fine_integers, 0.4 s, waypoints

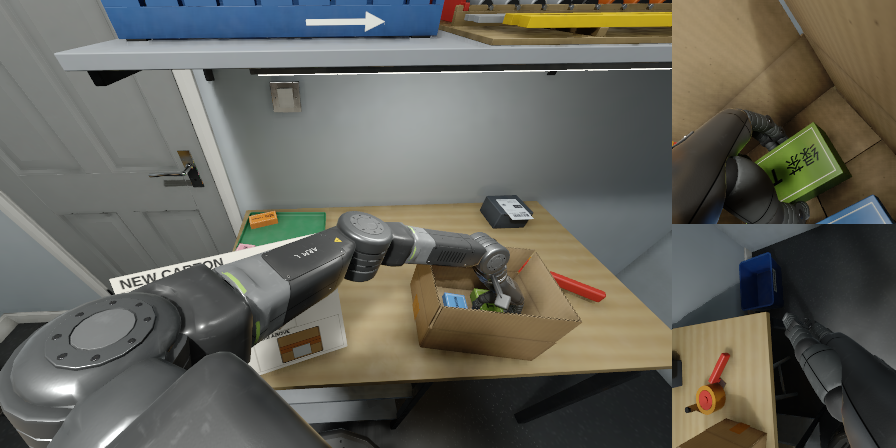R 480 -528 323, 42 82 -38, 42 -55 -72, 30, tips 55 104 74, 27 144 97, 4 153 102, -18 145 97, -40 122 85. L 571 -77 34, -4 8 -100, -48 87 9, 60, tips 15 -9 124, 24 -85 125, 6 -85 126, -10 -43 56, -22 -42 51. Base. Head 37 42. Camera 60 46 653, 59 44 -67, 60 -80 0
48036,-52834,32328,-20275,-2065,-7389,2974,5541,10383,7417,2681,14377,9679,422,15337,10232,-1760,14483,9741,-3975,12237,8485,57074,-7704,3392,7824,-30201,-1323,6032,1468,-929,12412,2366,-8456,12538,585,-8466,12567,-1006,-4309,5564,-2183,-4167,5067,0,0,0,6404,7394

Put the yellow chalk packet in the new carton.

48105,-52868,32241,-20284,-2029,-7331,2868,5585,10424,7396,2680,14372,9685,423,15337,10233,-1748,14409,9767,-3976,12165,8553,57074,-7704,3792,7874,-30132,-1290,6667,1467,-544,12410,2364,-8666,12537,582,-8634,12567,-1001,-4062,6329,-2144,-3961,5651,-5,20,-10,6381,7391
